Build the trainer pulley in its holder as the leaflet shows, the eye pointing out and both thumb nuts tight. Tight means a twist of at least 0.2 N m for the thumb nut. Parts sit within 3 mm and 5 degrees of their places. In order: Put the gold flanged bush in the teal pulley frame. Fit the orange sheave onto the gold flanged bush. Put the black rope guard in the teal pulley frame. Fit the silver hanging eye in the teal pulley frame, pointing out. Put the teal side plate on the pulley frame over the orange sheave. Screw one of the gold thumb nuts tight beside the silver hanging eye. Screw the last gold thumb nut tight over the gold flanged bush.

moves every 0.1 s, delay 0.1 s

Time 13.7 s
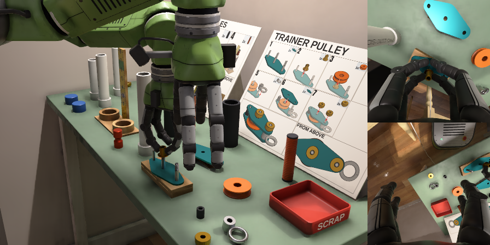C524 R509563381500600500488500599126t518426647i518574647m482574647r482426647e435520390 L495597442500600502588501452001t518509645i518493644m482487647r482514646e429533481

L499506501
L499506500
L499505500
L499505500
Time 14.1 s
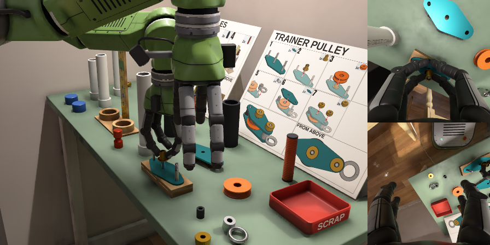C524 R509563381500600500488500599126t518426647i518574647m482574647r482426647e435520390 L495599442500600502588501452001t518509645i518493644m482487647r482514646e429533481

L499505501
L499505501
L499505501
L499506500
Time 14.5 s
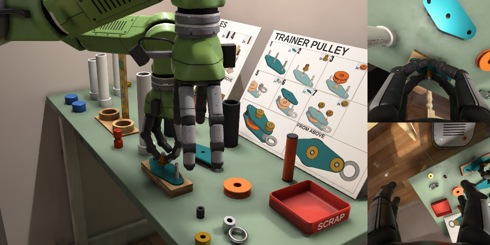C524 R509563381500600500488500599126t518426647i518574647m482574647r482426647e435520390 L495602442500600502588501452001t518509645i518493644m482487647r482514646e429533481

L499506500
L499505500
L499505501
L499505501
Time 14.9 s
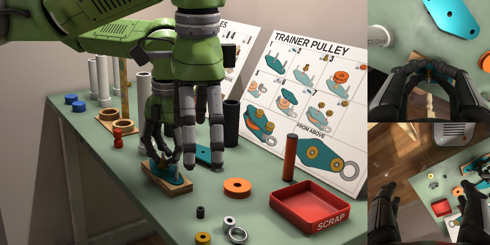C524 R509563381500600500488500599126t518426647i518574647m482574647r482426647e435520390 L495604442500600502588501452001t518509645i518493644m482487647r482514646e429534480

hold
hold
Rt500501500i500499500m500499500r500501500
Rt500507500i500494500m500494500r500506500 L500499501t500503500i500497500m500503498r500496498
Rt500512500i500488500m500488500r500512500 Lt500509501i500490501m500496499r500504500
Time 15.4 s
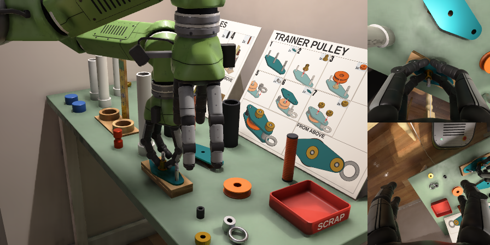C524 R509563381500600500488500599126t518427647i518573647m482573647r482427647e435520390 L495605442500600502588501452001t518509645i518493644m482487647r482513646e429534480

Rt500511500i500489500m500489500r500511500 L499499500t500515502i500483502m500489500r500511501
Rt500509499i500490499m500490499r500510499 L499498500t500513502i500484502m500488501r500512501
Rt500506500i500489500m500489500r500511500 L499496500t500508501
Rt500505500i500489500m500489500r500511500 L499488501
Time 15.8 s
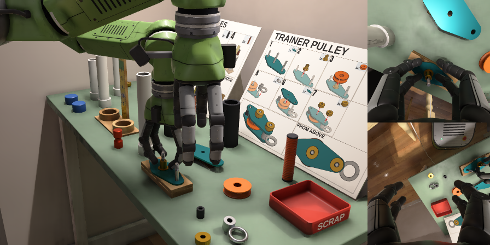C524 R509563381500600500488500599101t518441647i518558647m482558647r482442647e435520390 L495605442500600502588501452031t518524647i518477646m482477647r482523647e429534480

Rt500505500i500488500m500488500r500512500 L499478501500498500500m500498500
Rt500507500i500489500m500489500r500511500 L502468503500489500500
Rt500508500i500489500m500489500r500511500 L505463506500479500500
Rt500508500i500495500m500495500r500505500 L511464514500471500500
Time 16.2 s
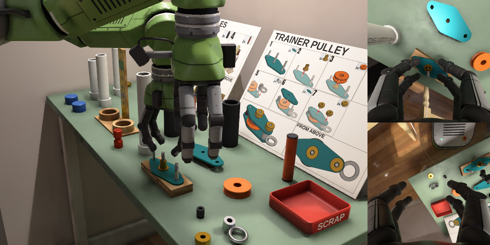C524 R509563381500600500488500599080t518449647i518545647m482545647r482455647e435520390 L496595442500600501592500461036t518526647i518474647m482474647r482526647e429533481

R499499501500501500500t500509500i500495500m500495500r500505500 L517468524500466501500
R500496502500506500500t500509500 L522474536500463501500
R501495504500513500500t500501500i500492499m500492499r500508499 L523480544501463501500
R507502510500523500500t500513498i500476495m500476495r500524495 L518487552501463501500
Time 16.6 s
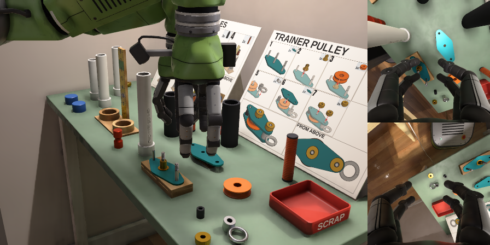C524 R509563381500600500491500600065t518458647i518539647m482539647r482461647e435520390 L502583451500600501600500502036t518526647i518474647m482474647r482526647e432530482

R515512517500530500500t500503500i500497500m500497500r500503500 L512490556501463500500
R527524523500534500500i500507501m500507501r500493501 L503492558501463500500
R536531527500535499500 L495493558502464500500
R542530528500536499500t500498500 L487494559502464501500
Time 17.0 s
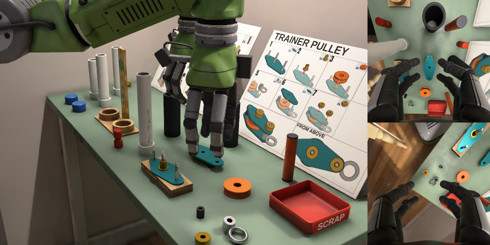C524 R517569388499600500536500593054t518463647i518534646m482534646r482466646e441524391 L507578476499600500582501557036t518526647i518474647m482474647r482526647e433530486

R542525529500536499500 L481494558501464501500
R532521535500536499500 L476494558501463501500
R519520543500536498500 L473494558501463501500
R507522550500536498500 L470493557501463501500
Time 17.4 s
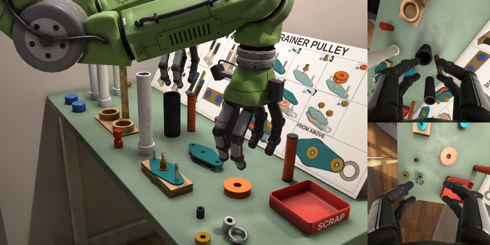C524 R532580402498600499577502564060t518462647i518538647m482538647r482462647e456528394 L499576500498600500543501590036t518526647i518474647m482474647r482526647e426531490

R499526551501535498500 L469492557501464501500
R495531544501532498500 L468493557501464501500
R495533533501528499500 L468493557501463501500
R496529520501521499500 L469492556501463501500
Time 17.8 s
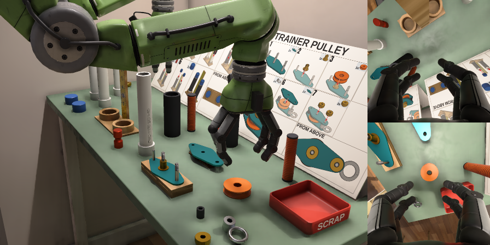C524 R533591421500600499598501521060t518462647i518538647m482538647r482462647e459531400 L486573523498600498493502600036t518526647i518474647m482474647r482526647e421531492

R497522509501514499500e498504502 L469491557501464502500e503492509
R498513502501508499500e498502500 L469491557501464502500e506489513
R499506500e499500500 L470490556501463501500e507488517
Re500500500 L471490556501463501500e509488521
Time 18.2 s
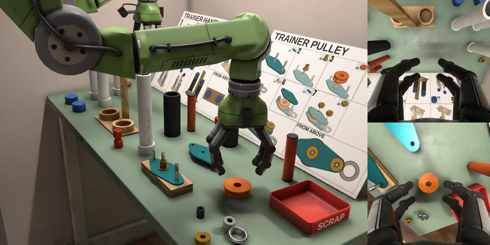C524 R532599424500600499600500503060t518462647i518538647m482538647r482462647e459532402 L474569546498600497444502583036t518526647i518474647m482474647r482526647e421528496

L472490556501464501500e510490526
L474490555501464501500e510492531
L476491554501463501500e509491534
L478492551501463501500e507492535
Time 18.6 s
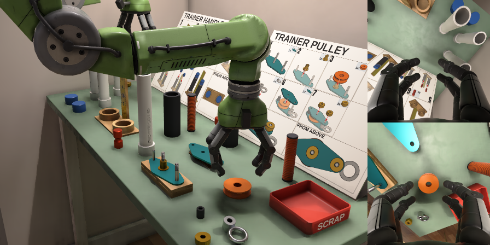C524 R532600424500600500600500503060t518462647i518538647m482538647r482462647e458532401 L463566569499600496410501544036t518526647i518474647m482474647r482526647e425524506

L479494548501464501500e505493534
Re500499500 L481498542501465501500
L484500536501467500500
L489504524501473500500
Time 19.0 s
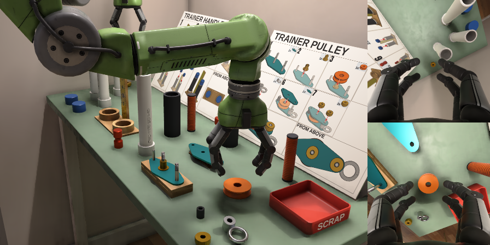C524 R532599425500600500600500503060t518462647i518538647m482538647r482462647e458532401 L455564588500600495400500494036t518526647i518474647m482474647r482526647e427521520

L494506514501480500500
L497505505501487500500
L499503501501493500500
hold
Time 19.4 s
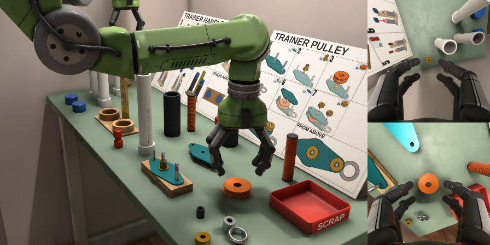C524 R532600425500600500600500503060t518462647i518538647m482538647r482462647e458532401 L453567594501600495405500469036t518526647i518474647m482474647r482526647e427521526

hold
hold
hold
R499508499500501500500
R499517499 L499499499
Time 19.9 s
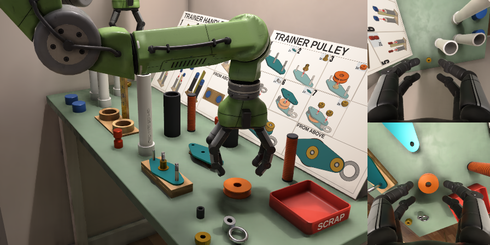C524 R532600425500600500600500503060t518462647i518538647m482538647r482462647e458532401 L453567594501600496405500468036t518526647i518474647m482474647r482526647e427522525

R498524499
R499523499
R499518498
R499511499
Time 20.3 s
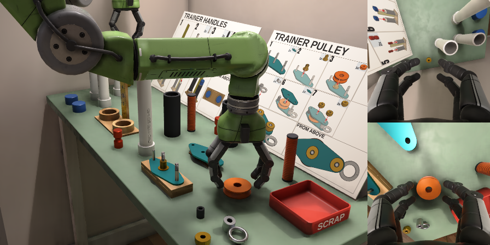C524 R532608425500600500600500502060t518462647i518538647m482538647r482462647e460532402 L453567594501600496405500468036t518526647i518474647m482474647r482526647e427522525

R500505499
hold
R499499499
hold
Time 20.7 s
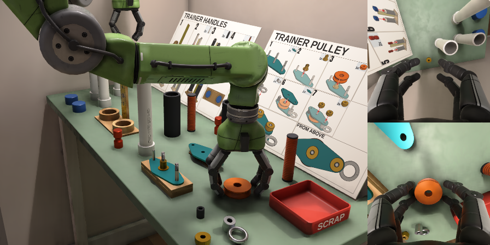C524 R532611424500600500600500502060t518462647i518538647m482538647r482462647e460532402 L453567594501600496405500468036t518526647i518474647m482474647r482526647e427522525

Rt500503500i500497500m500497500r500503500
R499500499t500508500i500492500m500492500r500508500
R499501499t500512500i500488500m500488500r500512500
Rt500512500i500488500m500488500r500512500
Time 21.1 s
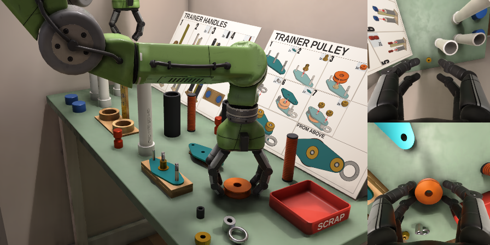C524 R532611424500600500600500502054t518465647i518535647m482535647r482465647e460532402 L453567594501600496405500468036t518526647i518474647m482474647r482526647e427522525

hold
Rt500503498i500494498m500494498r500505498
Rt500509496i500485495m500485495r500513495
Rt500515495i500477492m500477492r500521492
R500497499i500479493
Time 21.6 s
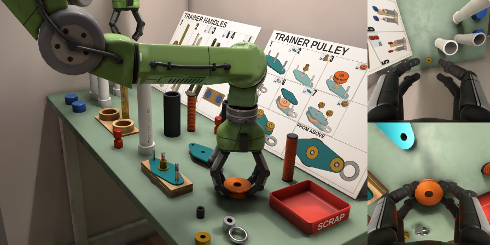C524 R532612424500600500600500502037t519473646i518526646m482526646r482474646e460532402 L453567594501600496405500468036t518526647i518474647m482474647r482526647e427522525

R498489499501497500500
R494480501501494499500m500480493
R482470505500487500500
R468465510500480500500
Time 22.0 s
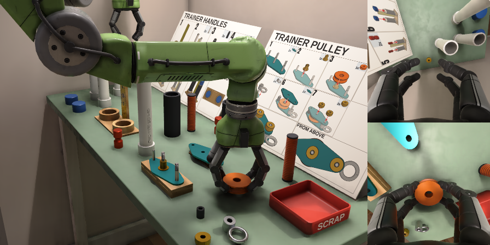C524 R531608425501600501600499506034t519474646i518525646m482525646r482475645e458533401 L453567594501600496405500468036t518526647i518474647m482474647r482526647e427522525

R458465515500476500500
R452469517500474500500
R449476518499474501500
R447484518499474501500
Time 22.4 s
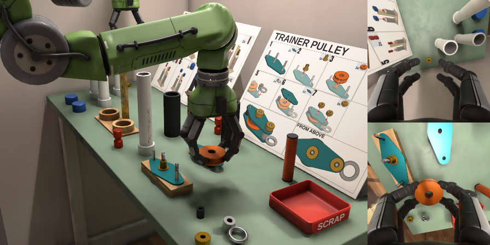C524 R516594430502600501593498537034t519475646i518525646m482525646r482475645e444535399 L453567594501600496405500468036t518526647i518474647m482474647r482526647e427522525

R451494516500474501500
R459503513500475502500
R473509509500479502500
R485512505500485501500
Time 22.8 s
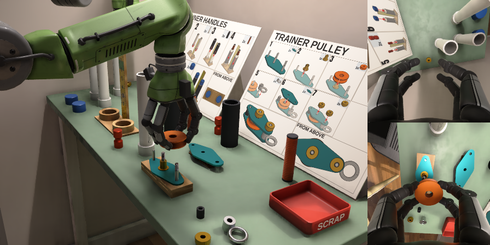C524 R496590437501600500574499567034t519475646i518525646m482525646r482475645e431536395 L453567594501600496405500468036t518526647i518474647m482474647r482526647e427522525

R494510501500491500500
R498506499
hold
R499500499501500500500
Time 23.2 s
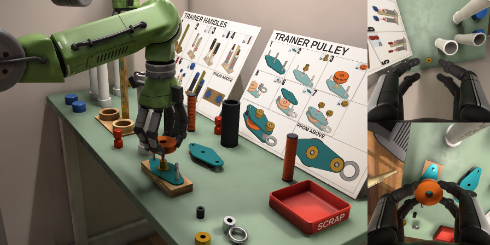C524 R493594438501600500563500578034t519475646i518525646m482525646r482475645e429537394 L453567594501600496405500468036t518526647i518474647m482474647r482526647e427522525

hold
hold
hold
hold
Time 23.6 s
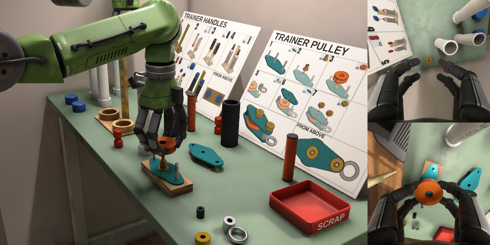C524 R493595438501600501563499578034t519475646i518525646m482525646r482475645e429537393 L453567594501600496405500468036t518526647i518474647m482474647r482526647e427522525

R499501498
R499503498
R499505498
R499505499
R499505499
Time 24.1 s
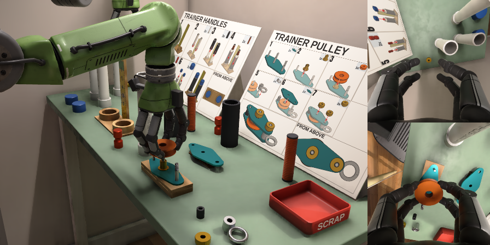C524 R493596438500600501563499578034t519475646i518525646m482525646r482475645e429537393 L453567594501600496405500468036t518526647i518474647m482474647r482526647e427522525

R500505499
R500506499
R499506499
R499505499i501480493m501480493r501519494
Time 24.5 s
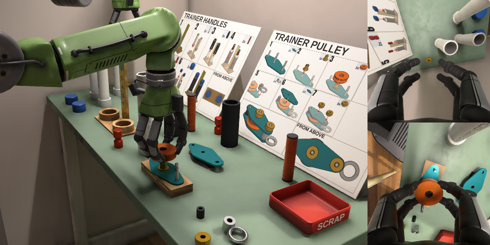C524 R493599438500600500563499578034t519475646i518525646m482525646r482475645e429537393 L453567594501600496405500468036t518526647i518474647m482474647r482526647e427522525

R499505499
R500505499
R499506499
R499506499
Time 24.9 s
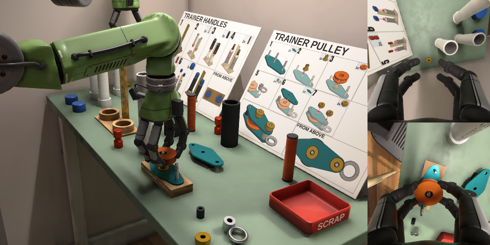C524 R493601438501600501563499578034t519475646i518525646m482525646r482475645e429538393 L453567594501600496405500468036t518526647i518474647m482474647r482526647e427522525

R499506499
R499505499
R499505499
R499505499
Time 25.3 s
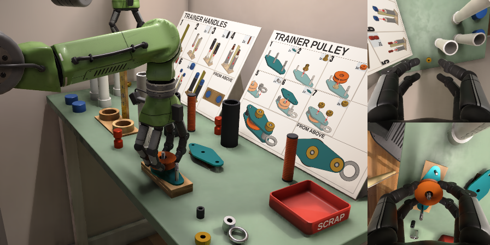C524 R493604438500600500563499578034t519475646i518525646m482525646r482475645e429538393 L453567594501600496405500468036t518526647i518474647m482474647r482526647e427522525

R499505499
R499504499
hold
hold
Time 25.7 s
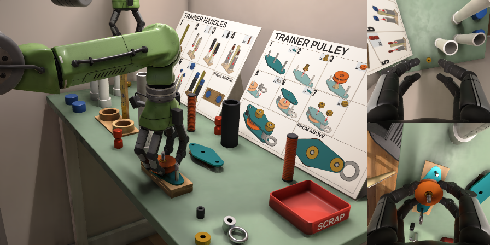C524 R492606438501600501563499578034t519475646i518525646m482525646r482475645e429538393 L453567594501600496405500468036t518526647i518474647m482474647r482526647e427522525

hold
R500500499t499510497i501485496m501485496r501514497
R500499499t500504499i500495499m500495499r500505499
Rt500499500i500501500m500501500r500499500
R499498499t500499500i500501500m500501500r500499500
Rt500498500i500502500m500502500r500498500
R499498499t500498500i500502500m500502500r500498500
R499498499t500494500i500506500m500506500r500494500
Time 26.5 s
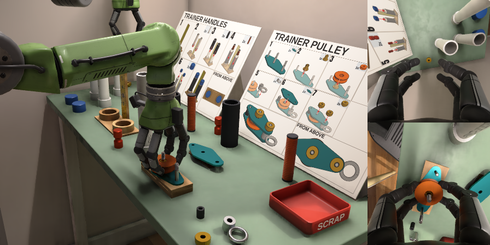C524 R493605438501600501563499578039t519472646i518527646m482527646r482473646e429538393 L453567594501600496405500468036t518526647i518474647m482474647r482526647e427522525

R500498500t500491500i500511500m500511500r500489500
R500498500m500509500
R499497499i500505500m500505500r500495500
R499490499r500499501
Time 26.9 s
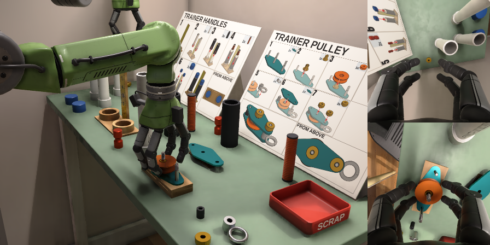C524 R493605438501600501563499578056t519464646i518536646m482536646r482464646e429538393 L453567594501600496405500468036t518526647i518474647m482474647r482526647e427522525

R500482498r500500501
R502475495500503501500t499500501
R505474489500506501500
R516481475501509502500
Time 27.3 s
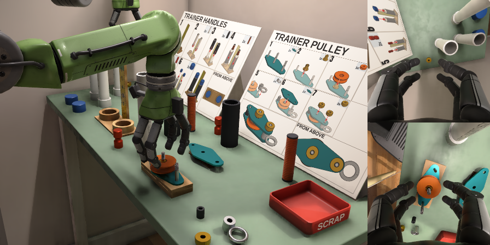C524 R493600438501600501563499578059t519463646i518537646m482537646r482463647e429537393 L453567594501600496405500468036t518526647i518474647m482474647r482526647e427522525

R525491459502511503500
R529501449504514505500
R529507447505516505500
R524510451504513504500
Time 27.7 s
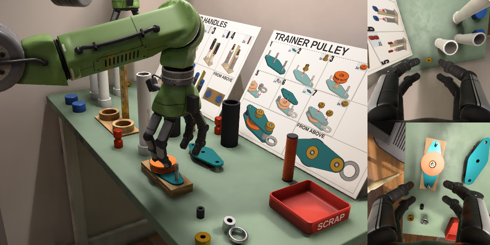C524 R502594423496600505575500566058t518463647i518537646m482537646r482463647e432537393 L453567594501600496405500468036t518526647i518474647m482474647r482526647e427522525

R517510460503508503500
R509509474501505502500
R505506486500505500500
R502503494
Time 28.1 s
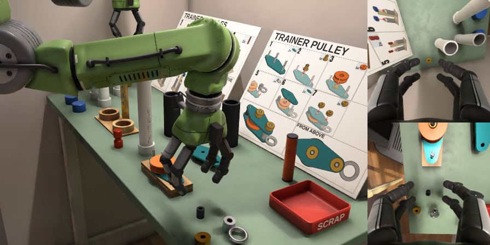C524 R509597408492599511583500556058t518463647i518537646m482537646r482463647e438536392 L453567593501600496405500468036t518526647i518474647m482474647r482526647e427522525

hold
hold
hold
Rt500506500i500495501m500495501r500506500
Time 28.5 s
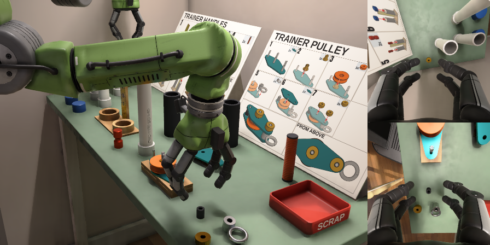C524 R510598406493599511585500553058t518463647i518537646m482537646r482463647e438537392 L453567594501600496405500468036t518526647i518474647m482474647r482526647e427522525

Rt500512500i500489501m500489501r500511500
Rt500512500i500488501m500488501r500512500
Rt500506500i500495500m500495500r500505500
Rt500503500i500495500m500495500r500505500
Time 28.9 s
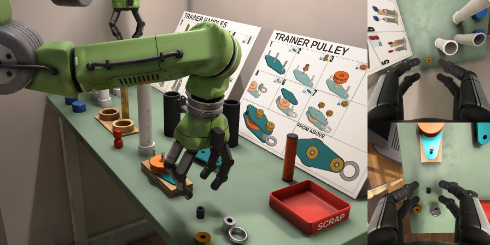C524 R510599406493599511585500553037t518474647i518527647m482527647r482473647e438537392 L453567594501600496405500468036t518526647i518474647m482474647r482526647e427522525

Rt500506498i500493498m500493498r500507498
Rt500501500i500497500m500497500r500502500
Ri500499500m500499500r500501500
R499504499
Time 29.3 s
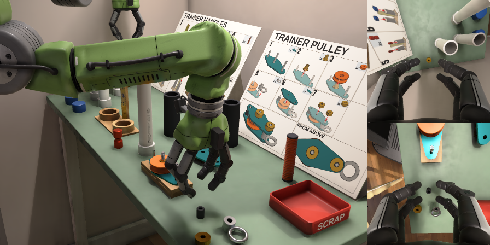C524 R510599406493599511585500553029t518478646i518523646m482523646r482477646e438537392 L453567594501600496405500468036t518526647i518474647m482474647r482526647e427522525

R499512499
R499520498
R499523498
R499521499
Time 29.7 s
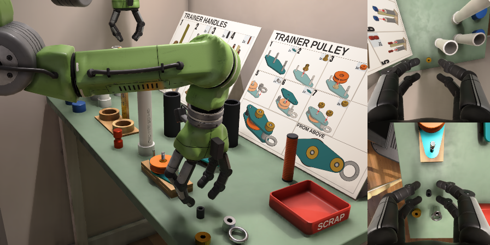C524 R510604406492599511585501553031t518476647i518523647m482523647r482477646e438537392 L453567594501600496405500468036t518526647i518474647m482474647r482526647e427522525

R499515499
R499508499
hold
hold
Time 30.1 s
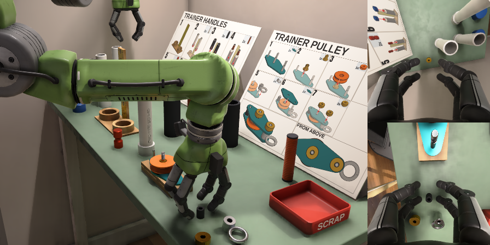C524 R510610406493599511585501553031t518476647i518523647m482523647r482477646e439538392 L453567594501600496405500468036t518526647i518474647m482474647r482526647e427522525

hold
R499500499t500506500i500494500m500494500r500505500
Rt500512500i500489500m500489500r500511500
Rt500504499i500495499m500495499r500504499
Rt500506498i500492498m500492498r500508498
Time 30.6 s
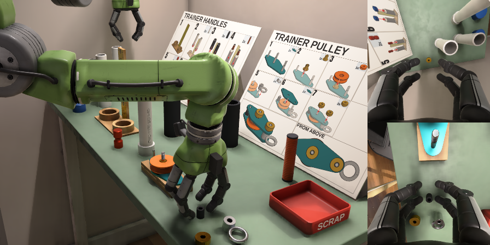C524 R510610406493599511585500553021t518482647i518519647m482519647r482481647e438538392 L453567594501600496405500468036t518526647i518474647m482474647r482526647e427522525

Rt500503500i500496500m500496500r500503500
Rt500502500i500498500m500498500r500502500
Rt500503499i500497499m500496498r500504499
R499498500i500497498
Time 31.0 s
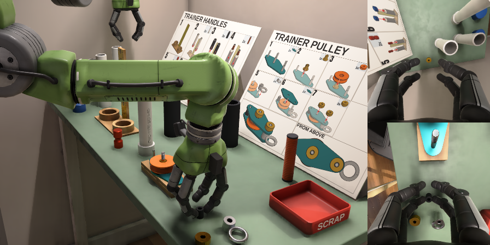C524 R510610406493599511585500553009t518487646i518513646m482514646r482485646e438538392 L453567594501600496405500468036t518526647i518474647m482474647r482526647e427522525

R499489501500497499500t500504499i500495498m500494498r500506498
R497476503501492499500
R487463512500484500500
R476456523500477500500i500499500
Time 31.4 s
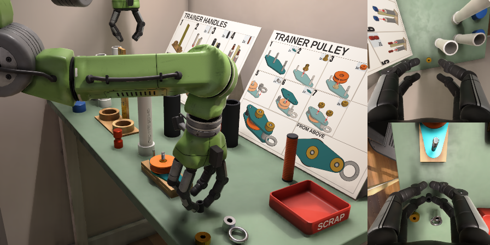C524 R510606407493599511582499557002t518491645i518508644m482513646r482486646e437537392 L453567594501600496405500468036t518526647i518474647m482474647r482526647e427522525

R465459532500480500500
R460467539500487501500
R463481548500493501500
R469493555
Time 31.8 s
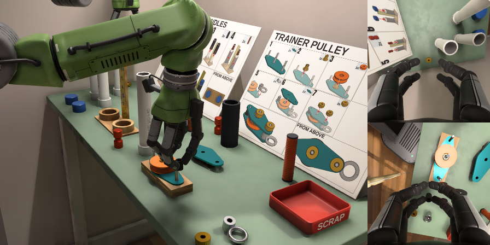C524 R497589419492599508565499576000t518491645i518508644m482513646r482486646e429536392 L453567594501600496405500468036t518526647i518474647m482474647r482526647e427522525

R474504558
R479510556
R485516545
R489519531502499501500
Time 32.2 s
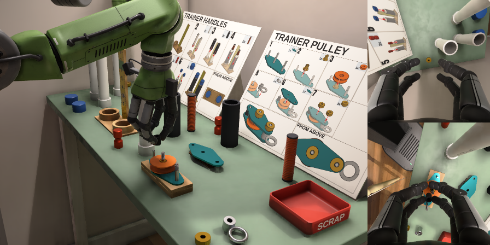C524 R486589441491599507563500578000t518491645i518508644m482513646r482486646e429537393 L453567594501600496405500468036t518526647i518474647m482474647r482526647e427522525

R494515516
R497510506
hold
hold
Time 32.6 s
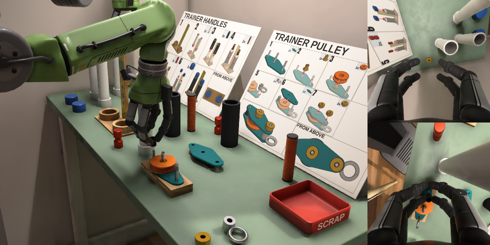C524 R484596450490599508562500578000t518491645i518508644m482513646r482486646e431537395 L453567594501600496405500468036t518526647i518474647m482474647r482526647e427522525

hold
R499500499
hold
R499501498
R500502497499500500500
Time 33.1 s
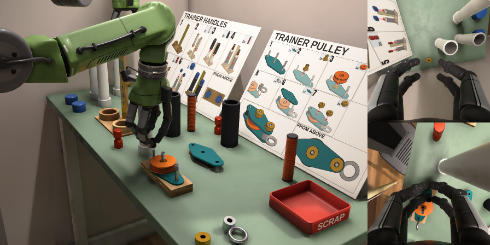C524 R484596450490599508562499578000t518491645i518508644m482513646r482486646e431538395 L453567594501600496405500468036t518526647i518474647m482474647r482526647e427522525

R501504496
R501504497
R500505498
R499505499
